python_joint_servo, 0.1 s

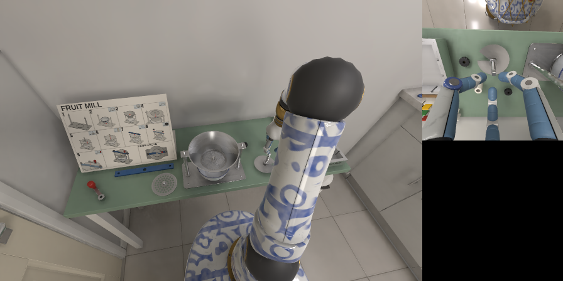R joints 22 23 -8 111 5 47 -93, 431 -197 937, 0 1 -100, 49 87 1, 26, tips 0 -21 146, 18 10 147, -18 11 147. Torso joints 528. Base. Head -11 50. Camera 16 136 1548, 63 -12 -77, -19 -98 0
arm.servo_j([0.378, 0.397, -0.140, 1.938, 0.088, 0.819, -1.625])
arm.gripper.move(0.026)
arm.move_thumb(0.000, -0.021, 0.146)
arm.move_index(0.018, 0.010, 0.147)
arm.move_middle(-0.018, 0.011, 0.147)
torso.move(0.528)
base.move(0.000, 0.000, 0.000)
head.move(-0.190, 0.873)

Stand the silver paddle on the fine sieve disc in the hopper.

arm.servo_j([0.378, 0.402, -0.140, 1.949, 0.090, 0.802, -1.623])
arm.move_thumb(0.000, -0.020, 0.146)
arm.move_index(0.019, 0.010, 0.147)
arm.move_middle(-0.018, 0.010, 0.147)
